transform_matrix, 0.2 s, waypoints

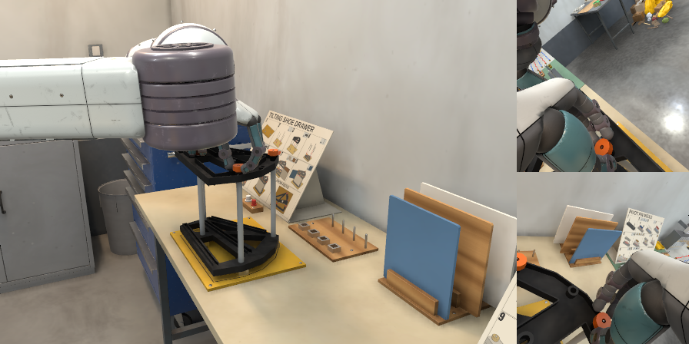R 682 -106 277, 0 0 -100, 64 -77 0, 23, tips 21 37 153, 34 79 154, 8 80 154. L 647 77 276, -1 0 -100, 32 95 0, 22, tips 22 -37 153, 35 -78 154, 9 -81 154. Base. Camera 330 -981 547, 40 87 -30, 91 -42 -1
right matrix: 0.765 0.643 0.002 0.682 0.643 -0.765 -0.004 -0.106 -0.001 0.004 -1.000 0.277; gripper: 0.023; thumb: 0.021 0.037 0.153; index: 0.034 0.079 0.154; middle: 0.008 0.080 0.154
left matrix: -0.949 0.316 -0.006 0.647 0.317 0.949 -0.001 0.077 0.005 -0.003 -1.000 0.276; gripper: 0.022; thumb: 0.022 -0.037 0.153; index: 0.035 -0.078 0.154; middle: 0.009 -0.081 0.154
base: 0.000 0.000 0.000

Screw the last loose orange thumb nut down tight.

right matrix: 0.743 0.670 0.002 0.682 0.670 -0.743 -0.004 -0.106 -0.001 0.004 -1.000 0.278; gripper: 0.027; thumb: 0.021 0.034 0.153; index: 0.034 0.082 0.154; middle: 0.008 0.082 0.154
left matrix: -0.957 0.292 -0.006 0.646 0.292 0.957 -0.001 0.076 0.005 -0.003 -1.000 0.277; gripper: 0.025; thumb: 0.022 -0.036 0.153; index: 0.034 -0.081 0.154; middle: 0.009 -0.082 0.154
